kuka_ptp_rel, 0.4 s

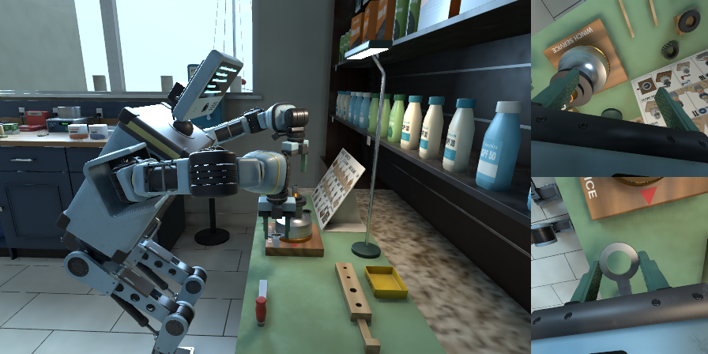R joints 144 40 -111 113 -79 73 -21, 484 -160 111, 0 6 -100, 100 1 0, 53. L joints 145 25 -93 87 107 -96 25, 550 106 245, 0 0 -100, 62 78 0, 110. Torso joints 258. Base. Camera 480 -1055 559, -3 96 -28, 100 4 1

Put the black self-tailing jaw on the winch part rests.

R: PTP_REL {A1 -4.81, A2 2.12, A3 -3.99, A4 1.97, A5 -7.65, A6 -2.27, A7 1.64}
R: GRIP(43.6)
L: PTP_REL {A1 -1.56, A2 -12.10, A3 3.17, A4 -8.61, A5 -1.01, A6 -1.15, A7 -10.86}
